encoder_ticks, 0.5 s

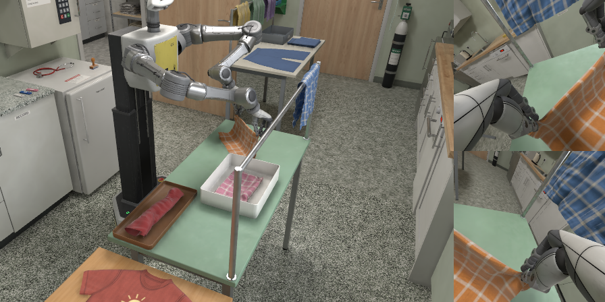R joints 80 52 -91 103 68 -40 33, 689 -102 962, -4 -5 -100, 70 71 -6, 0, tips 17 40 134, 24 54 136, 6 53 133, -12 51 131. L joints 92 40 -105 135 56 -92 152, 512 74 962, -5 -4 -100, -84 -54 6, 0, tips 17 -39 135, 26 -53 135, 7 -52 136, -11 -51 132. Torso joints 764. Base. Camera 1168 -1698 1847, -32 80 -51, 92 40 4
2959,2640,1017,3218,2825,1595,2424,0,17,40,134,24,54,136,6,53,133,-12,51,131,3093,2508,855,3579,2686,1004,3773,0,17,-39,135,26,-53,135,7,-52,136,-11,-51,132,764,0,0,2048

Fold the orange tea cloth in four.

2942,2514,1001,3056,2869,1600,2363,0,19,66,122,21,36,127,6,48,131,-12,51,131,3022,2546,820,3496,2614,1092,3716,0,20,-72,121,20,-36,127,6,-43,131,-11,-52,132,772,0,0,2048
